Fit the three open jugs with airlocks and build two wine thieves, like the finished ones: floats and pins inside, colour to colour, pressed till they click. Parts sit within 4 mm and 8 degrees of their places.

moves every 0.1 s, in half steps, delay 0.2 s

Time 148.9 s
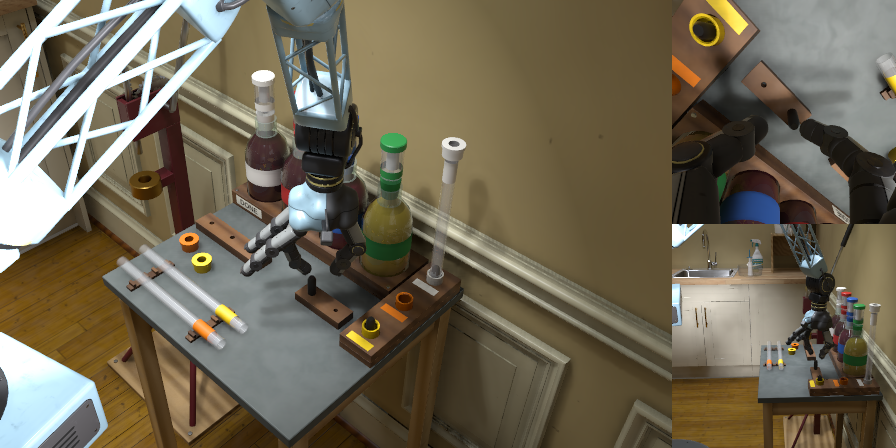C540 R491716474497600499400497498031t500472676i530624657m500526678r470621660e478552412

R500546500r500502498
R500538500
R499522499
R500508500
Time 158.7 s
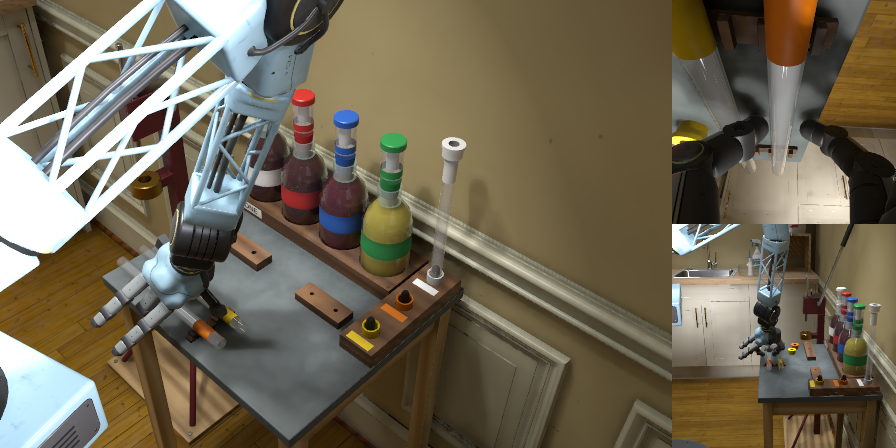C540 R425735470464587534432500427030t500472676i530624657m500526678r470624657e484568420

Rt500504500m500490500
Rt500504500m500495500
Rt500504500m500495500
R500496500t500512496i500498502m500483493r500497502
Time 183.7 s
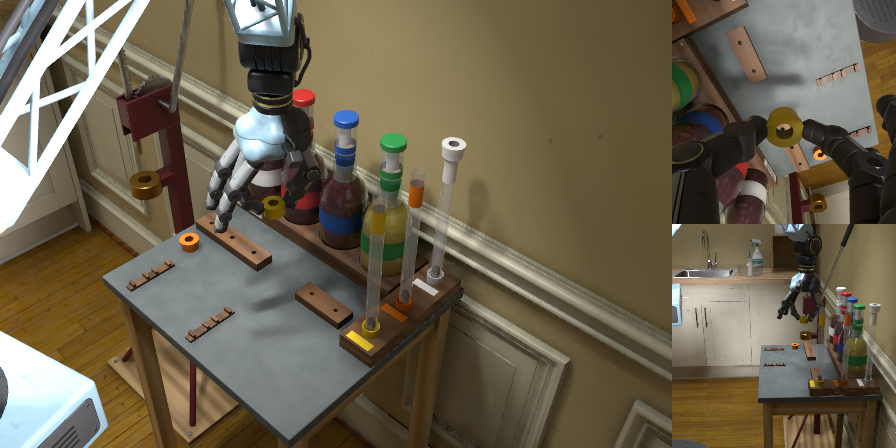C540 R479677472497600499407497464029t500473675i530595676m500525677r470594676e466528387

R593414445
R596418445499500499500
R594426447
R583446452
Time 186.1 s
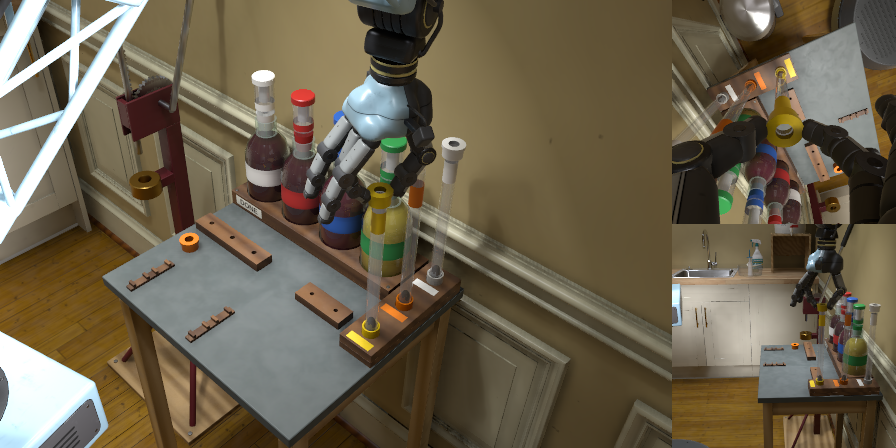C540 R516657450497600499407497464029t500473675i530594676m500525677r470594676e470526367

R499514499
R500518500
R500522500
R500526500t500527489m500459481
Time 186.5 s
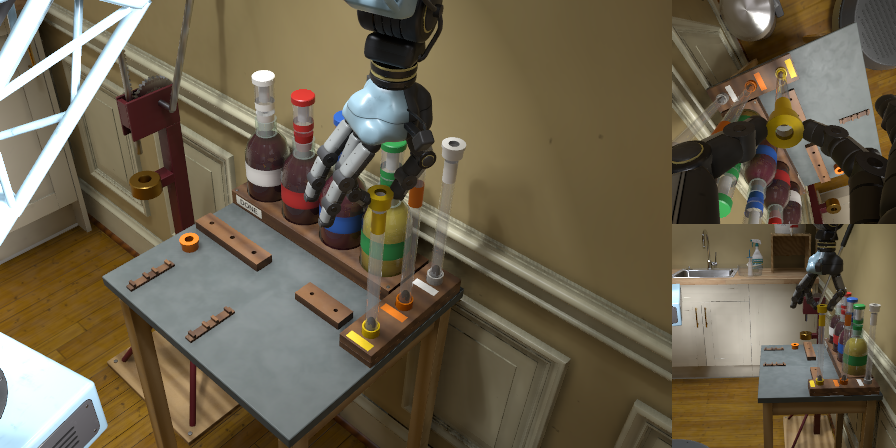C540 R515658450497600499407497464029t500473675i530594676m500525677r470594676e470526367

R501500501t500528488m500458480
R501494501
hold
hold
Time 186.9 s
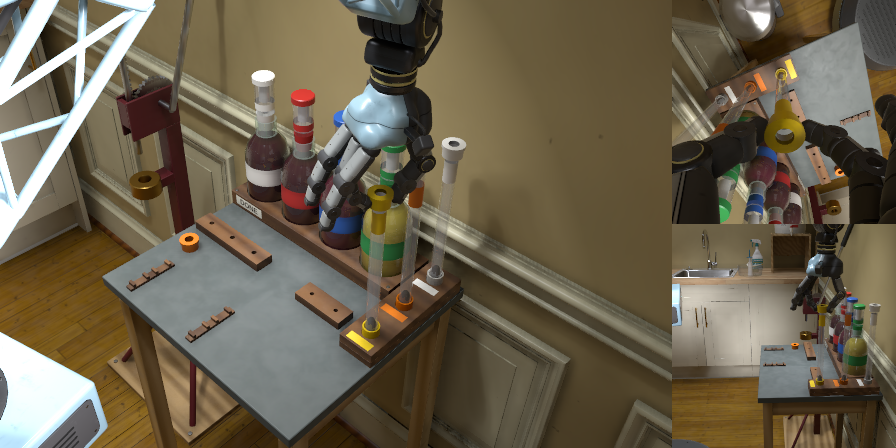C540 R516659451497600499407497464026t500474674i530594676m500524676r470594676e470526367

R500498500
hold
R499498499t500521492m500467486
R499498499t500507498m500488497
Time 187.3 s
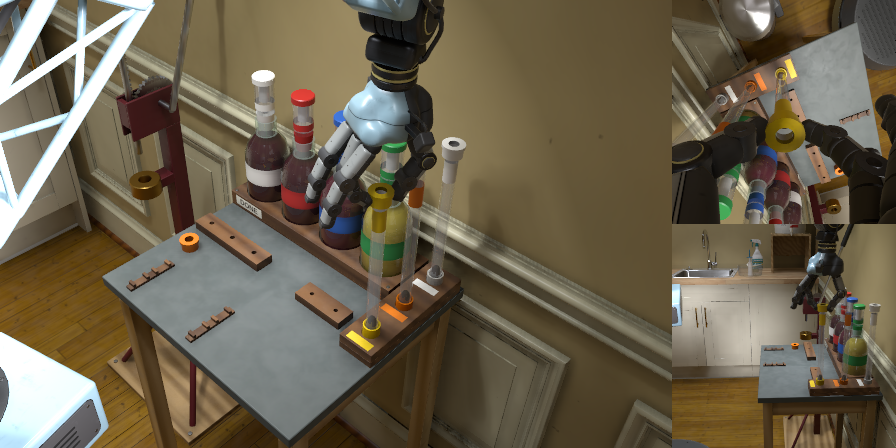C540 R516659451497600499407497464026t500474674i530594676m500524677r470594676e470526367

Rt500499500m500499500
Rm500500499
R500498500t500500499m500500499
Rt500500499
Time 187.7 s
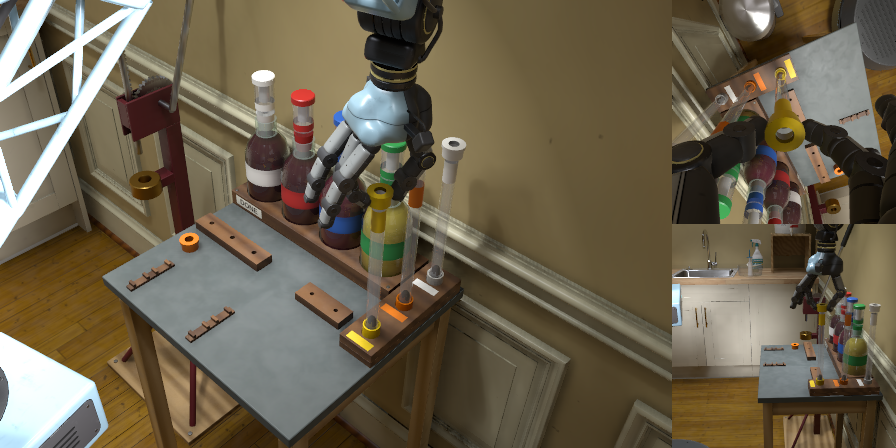C540 R515659450497600499407497464030t500472675i530594676m500526677r470594676e470526367

Rt500498500m500502500
Rt500493500i500510495m500507500r500510495
R500496500t500490501i500519489m500510501r500517491
R500480500t500492501i500520488m500507501r500517490
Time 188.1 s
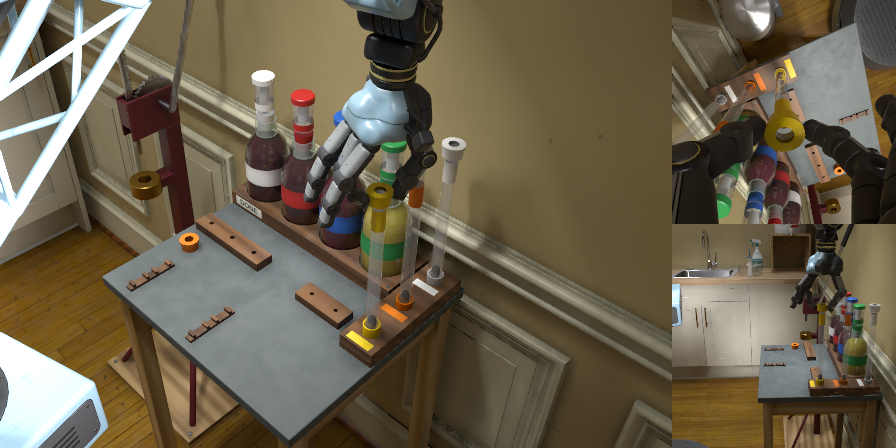C540 R515658450497600499407497464036t500469675i530597675m500529677r470597675e470526367

R500464500t500496501i500518488m500503501r500516490
R494458503i500512491r500513491
R483464511i500508494r500510492
R458486529
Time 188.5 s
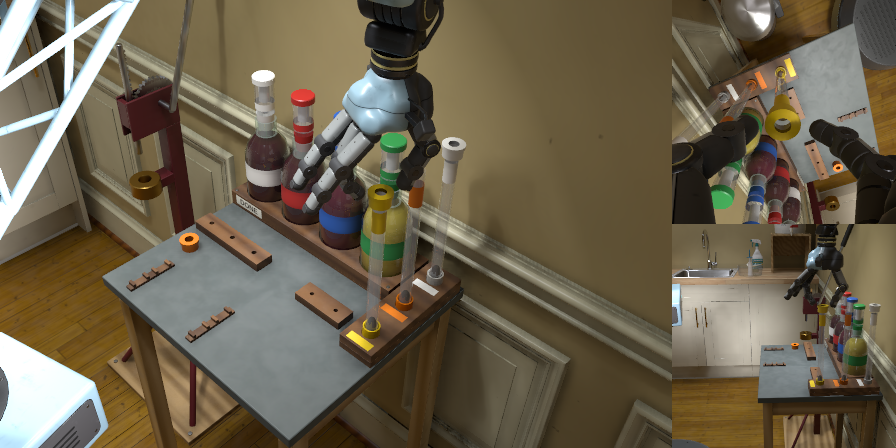C540 R515652450497600499407497464050t500462676i530620661m500536678r470619662e467524366

R434514547i500502498r500503497
R414542559r500502498
R406558565
R403566568501500501500
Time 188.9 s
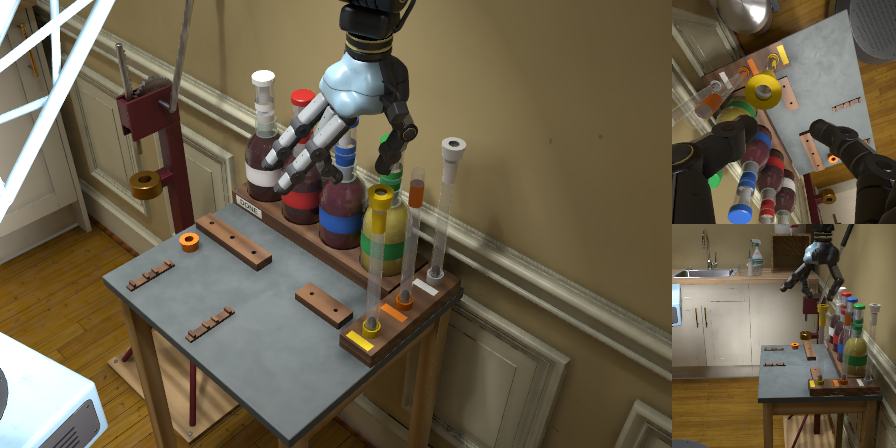C540 R503654459497600499407497464050t500462676i530624658m500536678r470624657e464523371

R406568567
R406572565
R407572563
R409572562503506500500
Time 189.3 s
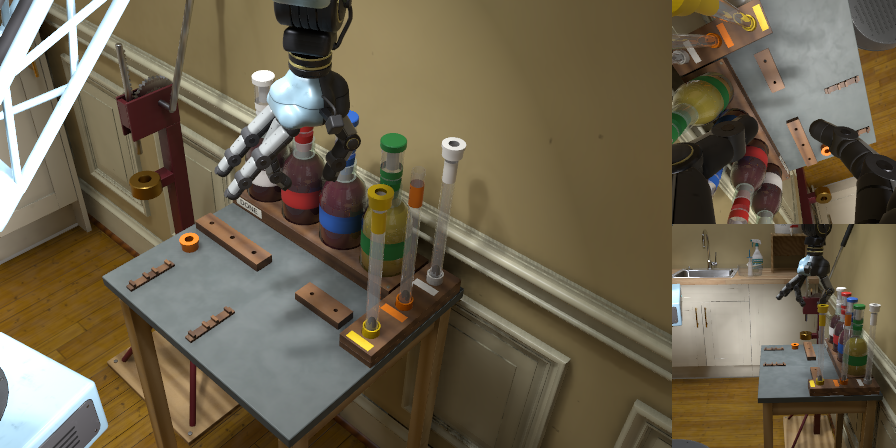C540 R484668473497600499407496464050t500462676i530624657m500536678r470625657e465527385

R412574562501514501500
R412574559501520501500
R413574560500524500500
R414574559500526500500
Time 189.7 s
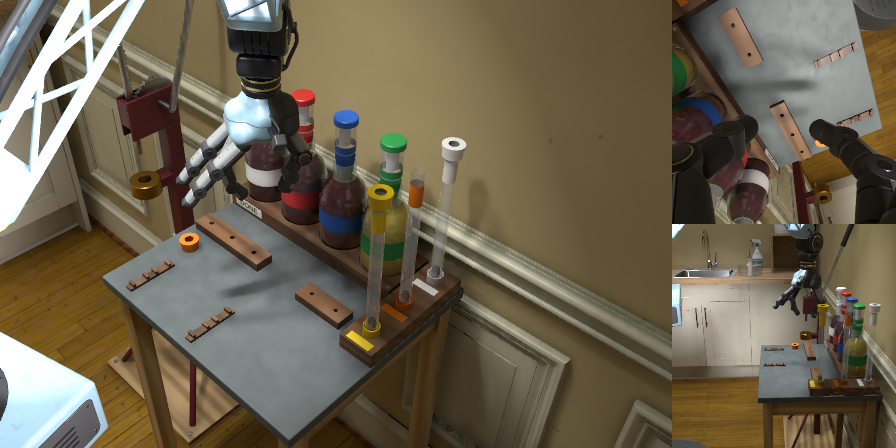C540 R465684486496600499404496473050t500462676i530624657m500536678r470625657e464534403

R417576559500526500500
R420576556503528500500
R419576555503528500500
R419580555501526501500
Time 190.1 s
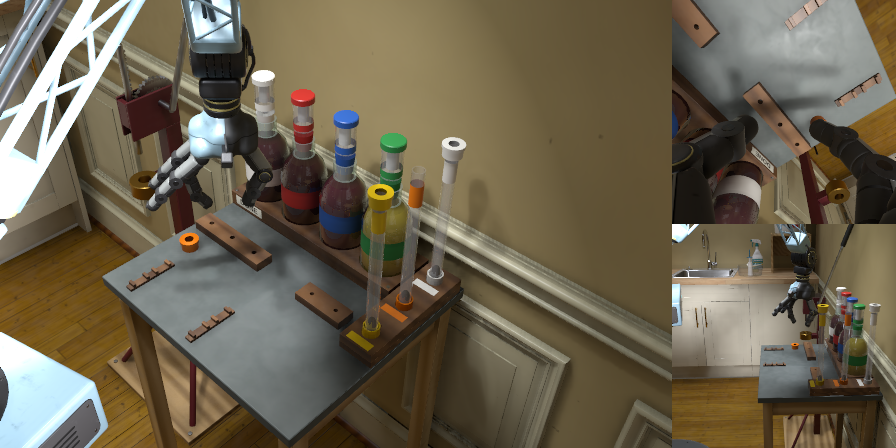C540 R448700498496600499400496492050t500462676i530624657m500536678r470625657e457543423

R424584555500524500500
R433584546500520500500
R442578539503516500500
R464564526503510500500
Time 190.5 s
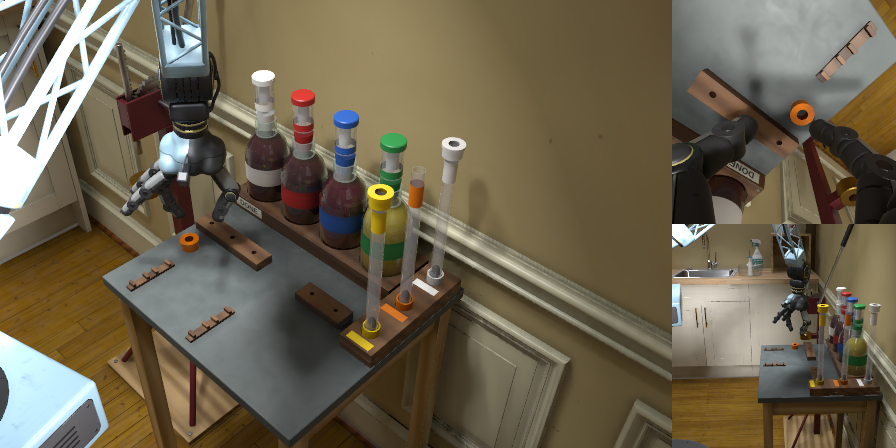C540 R432717509496600499401496510050t500462676i530624657m500536678r470625657e447555441

R482548513501506499500
R494524503
hold
R503498500501500501500
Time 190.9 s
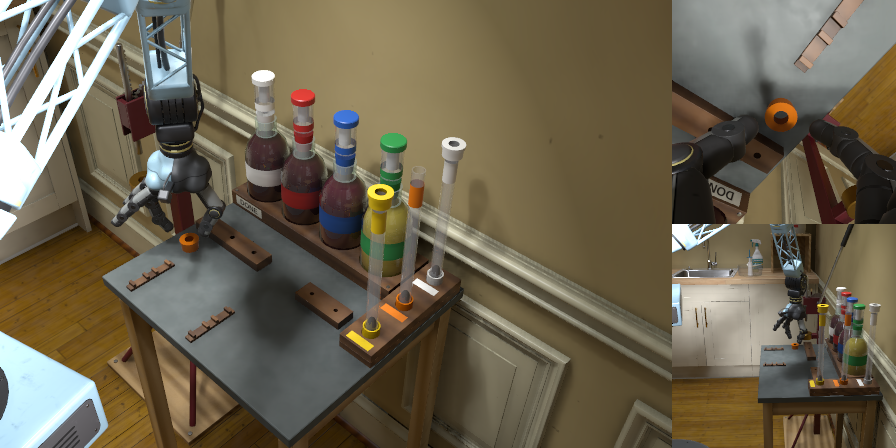C540 R427728513497600500401497515050t500462676i530624657m500536678r470625657e442562449

hold
hold
R500506500
R501512501
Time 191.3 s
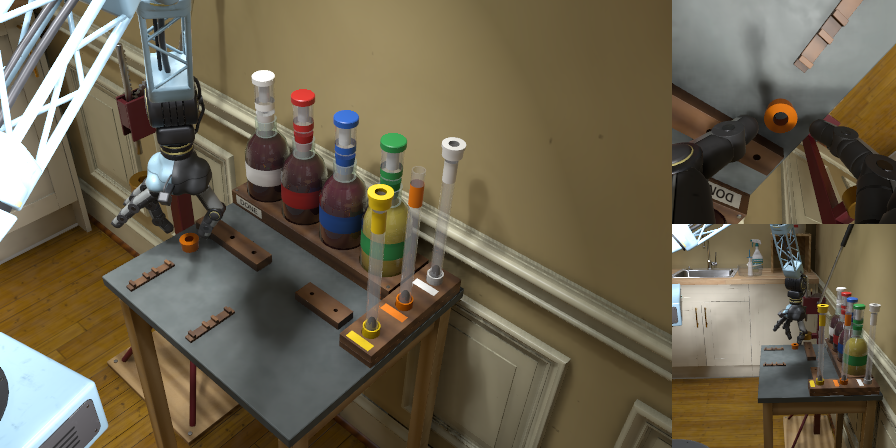C540 R427728513496600501401496515050t500462676i530624657m500536678r470625657e443562449

R503522503
R501528501
R500528500
R500522500
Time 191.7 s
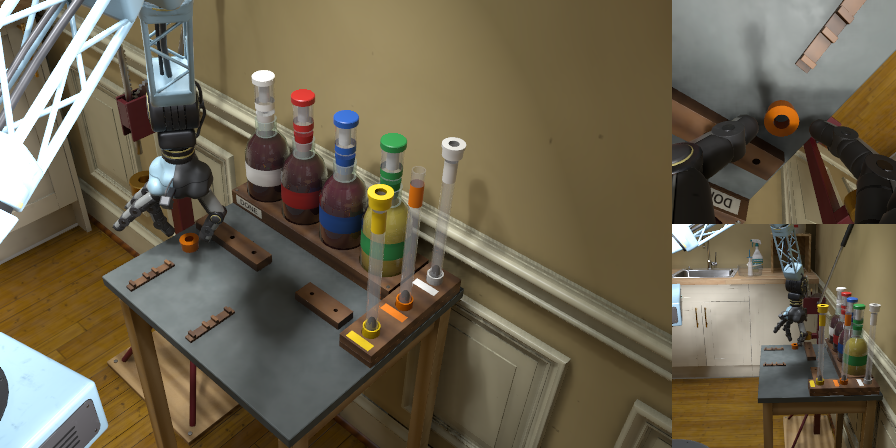C540 R427732513496600500401496515050t500462676i530624657m500536678r470625657e443565451

hold
R500504500
hold
hold
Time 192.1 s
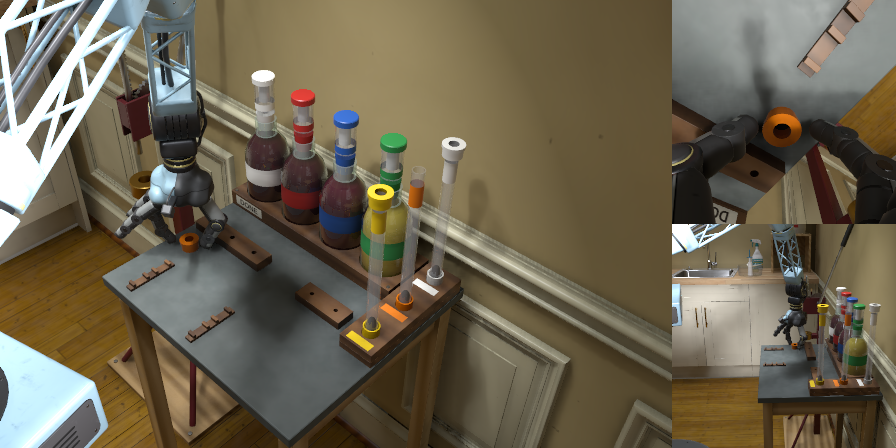C540 R427735513496600501401496515050t500462676i530624657m500536678r470625657e443567452

R501500499t500501500m500498500
R501498499t500505500m500495500
Rt500508500m500492500
Rt500511500m500490500
Rt500508498i500498502m500487497r500498502
Rt500500501i500501500m500499500r500501500
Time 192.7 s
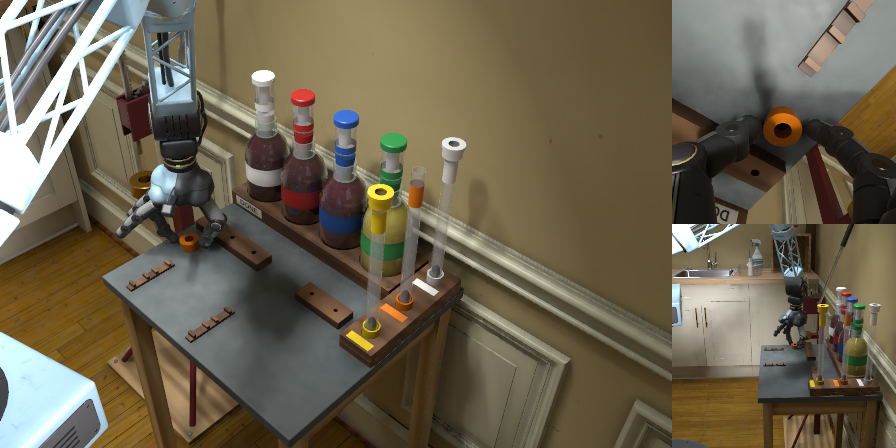C540 R427735513496600501401496515036t500469676i530624657m500528678r470625657e443567452

Rt500509497i500498502m500485495r500498502
R501496499t500522492i500494505m500468486r500495505
R506476494t500533485i500492507m500454475r500491507
R514450489t500531487i500493506m500457478r500491507
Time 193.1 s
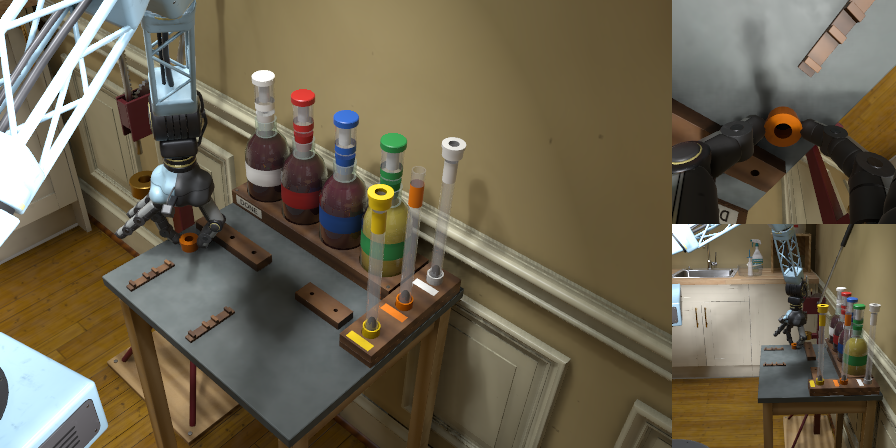C540 R427734513496600501401496515029t500471675i530620661m500524677r470622660e443567452

R536422474t500529488i500494504r500492506
R558406458i500495504m500458479r500492505
R577400447t500527489i500495503m500459480r500492505
R583402444i500494504r500492505
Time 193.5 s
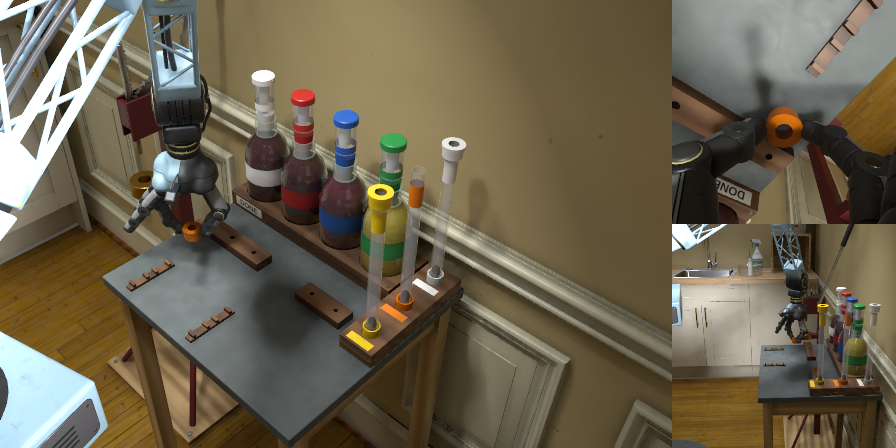C540 R434720508497600501401497515028t500473675i530611668m500524677r470611668e447556442

R588408444m500460480r500492505
R591410447i500495503m500460481r500493504
R596412448
R597412449
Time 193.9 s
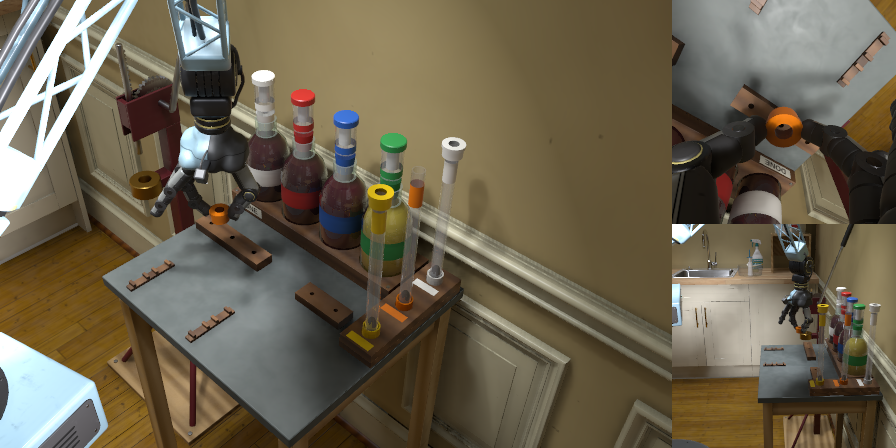C540 R452701497496600501401496515028t500473675i530605672m500525677r470601674e456542422

R600414452t500526490i500498501r500498501
R601416454499500499500
R603420455
R604422456i500498501m500461482r500498500
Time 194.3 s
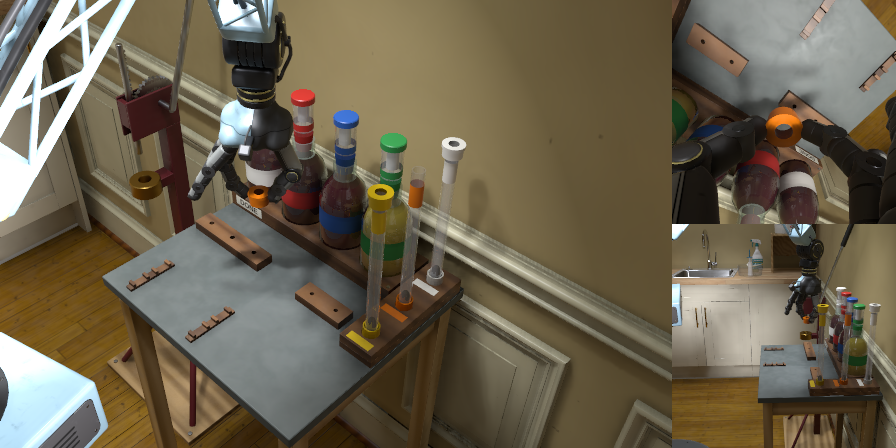C540 R472683486496600501401496515028t500473675i530602673m500525677r470599675e461532404

R607422459
R610424459r500498501
R611426461
R611428463
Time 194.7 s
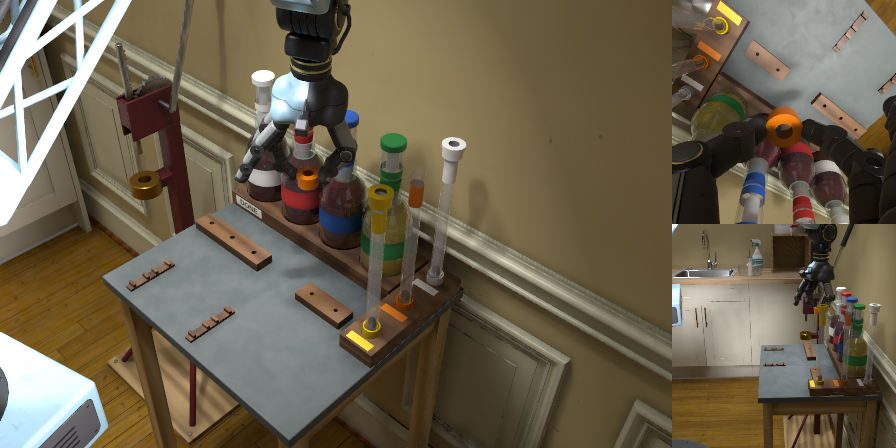C540 R494666477497600501401496515028t500473675i530601674m500525677r470596675e464528390

R614434466t500525490i500499500m500462482r500498500
R614440469
R604458473t500524491i500498501
R586476481i500497501
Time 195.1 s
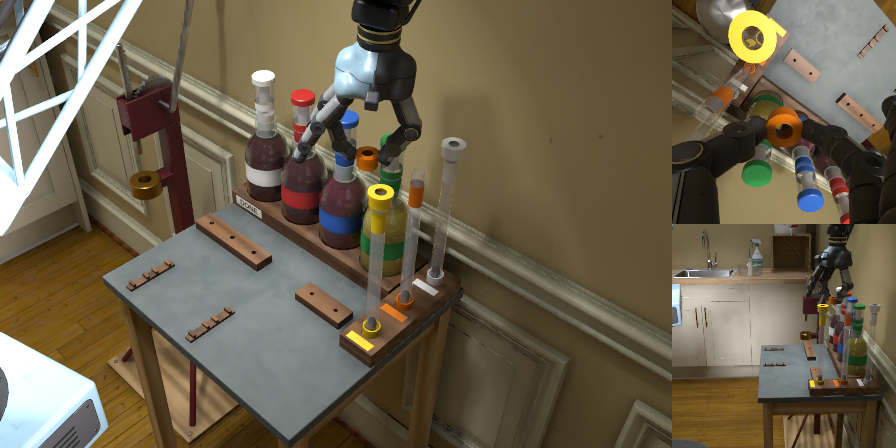C540 R517652470496600501401496515028t500473675i530599675m500525677r470594676e468528382

R555502490
R530518495
R510518498i500498501
hold
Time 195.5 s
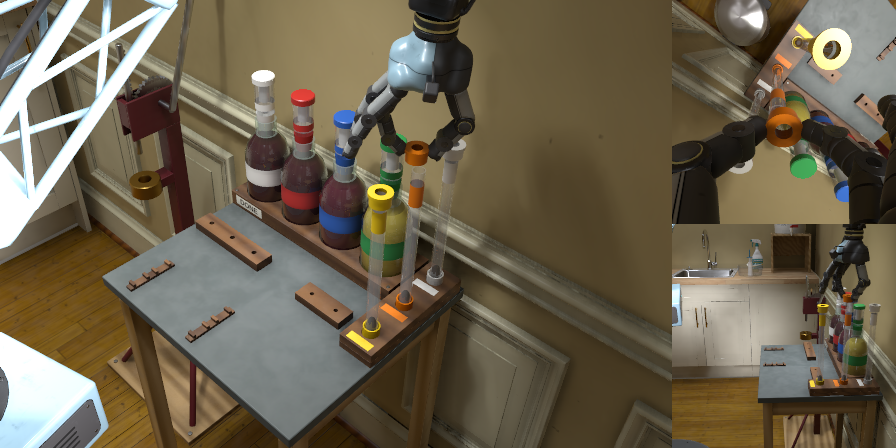C540 R530651467496600501401496515028t500473675i530596676m500525677r470594676e474532381

R497500500
hold
hold
hold
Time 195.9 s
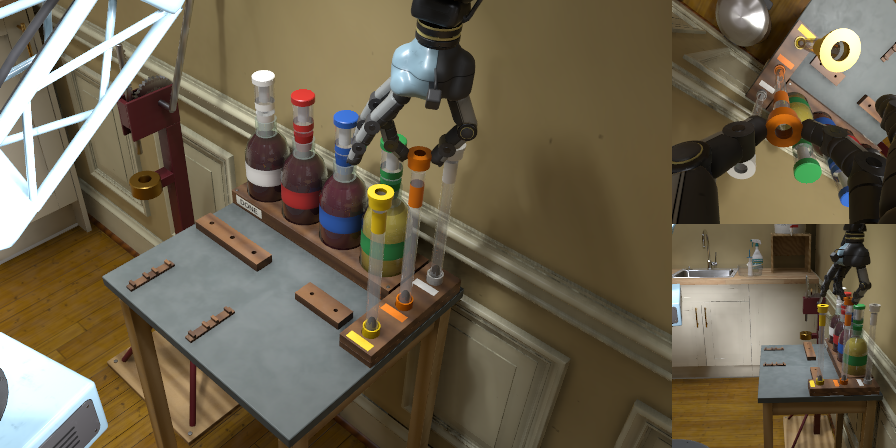C540 R531652467496600501401496515028t500473675i530595676m500525677r470594676e474532381

R501502499
R501508499
R501512499
R501512499
R500512500
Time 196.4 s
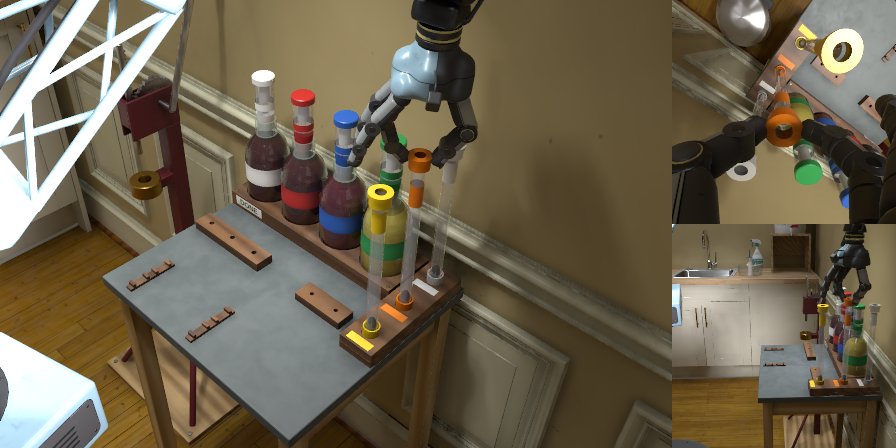C540 R531653467497600501401497515028t500473675i530595677m500525677r470594676e474532381

R499512499
R499512499
R500512500
R500512500
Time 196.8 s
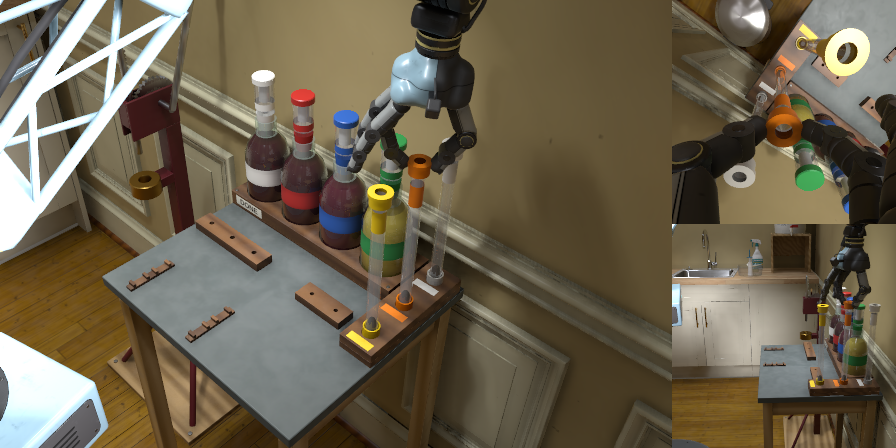C540 R531656467497600501401496515028t500473675i530595677m500525677r470594676e475533381

R500512500
R500510500
R500510500
R500514500
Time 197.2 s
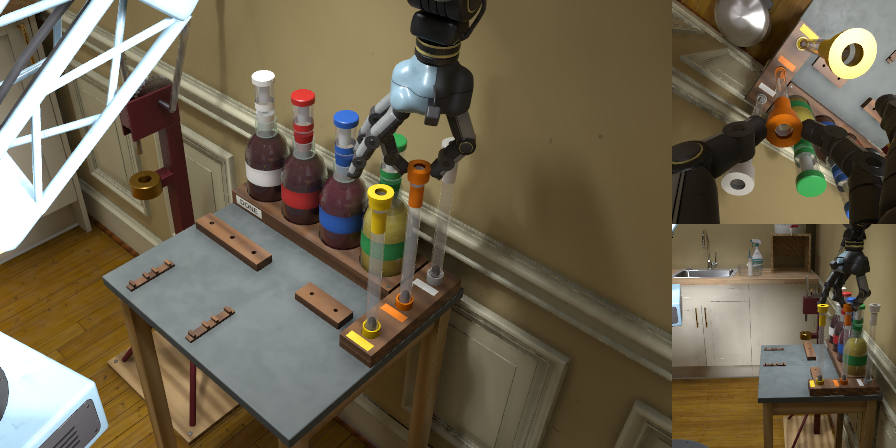C540 R531658467497600501401497515028t500473675i530595677m500525677r470594676e476534382

R499518499
R499522499t500525490
R500526500t500526490m500461482
R500528500t500527489m500459480
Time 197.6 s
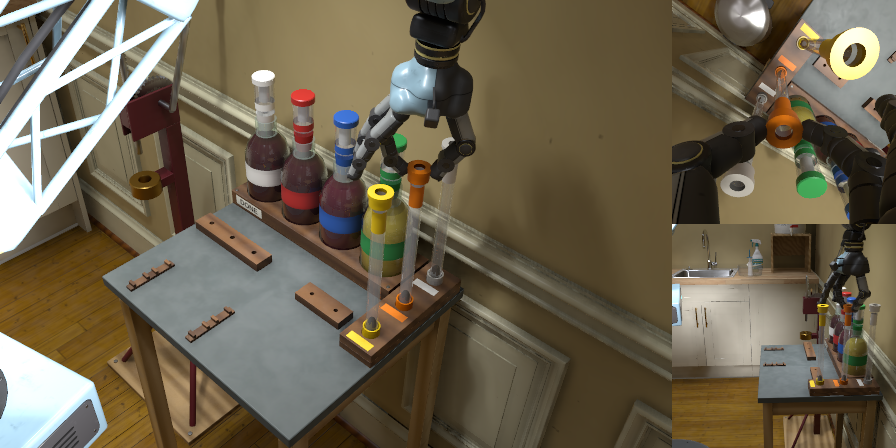C540 R531659467497600501401497515028t500473675i530595677m500525677r470594676e476534382

R500500500m500458479
Rt500527489m500460480
hold
hold
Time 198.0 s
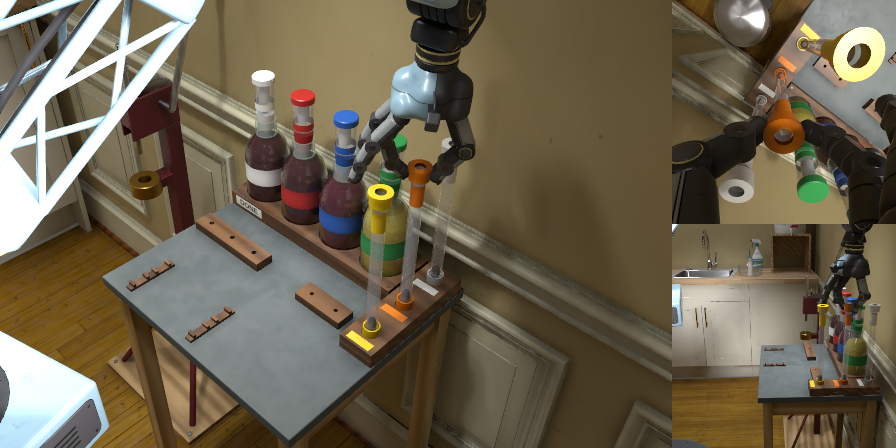C540 R531659467497600501401496515026t500474674i530595677m500523676r470594676e476534382

R501500501
hold
hold
Rt500525490m500462482
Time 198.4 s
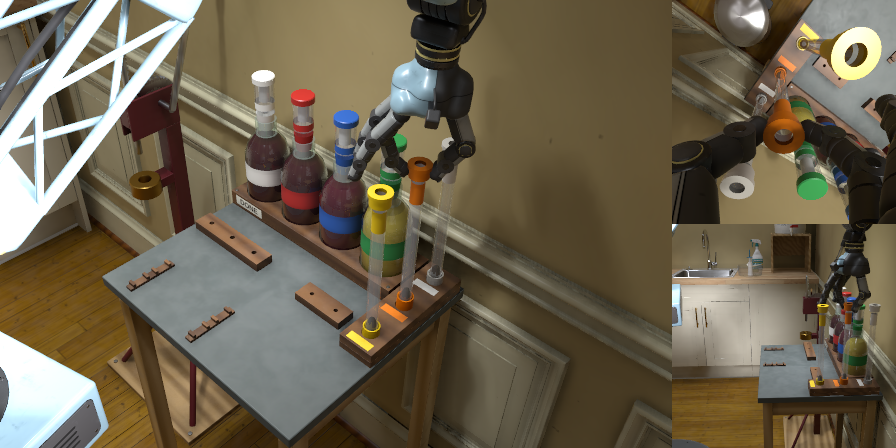C540 R531659467496600501401496515026t500474674i530595677m500523676r470594676e476534382

Rt500514495m500478492
R499498499t500501500m500497500
R499496499t500499500m500499500
Rm500500499
R500498500t500500499m500500499
Rt500500499m500500499
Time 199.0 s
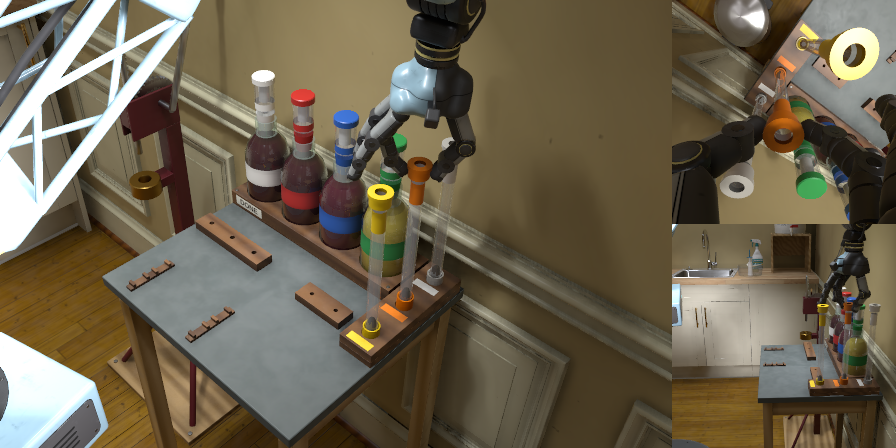C540 R531658467496600501401496515030t500471675i530595677m500525677r470594676e476534382

Rt500496500i500504498m500505500r500504498
Rt500491501i500516491m500510501r500515493
R500492500t500489501i500520488m500511501r500522488
R500474500t500493501i500516490m500507501r500519488
R496454496t500498501i500514490m500502501r500514489
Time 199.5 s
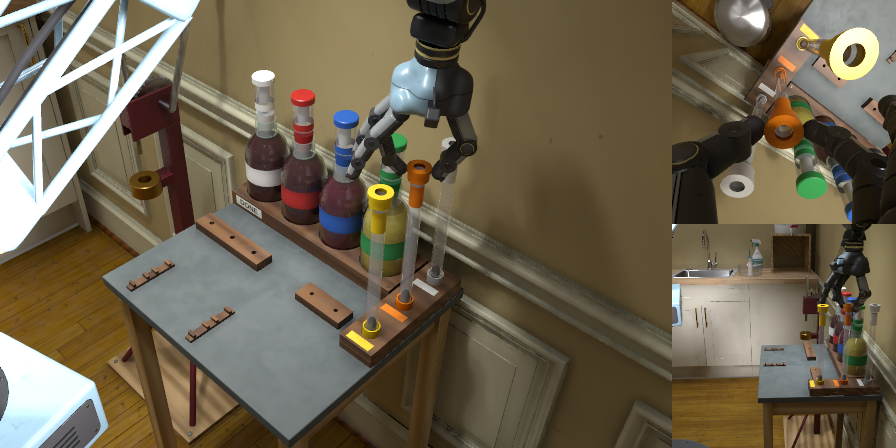C540 R531658467497600501401496515043t500466675i530604672m500532677r470604672e476534382

R489440489i500510492r500509492
R471438469499500499500t500501500i500508494r500506495
R444446440500500497500r500504497
R423458419499500496500
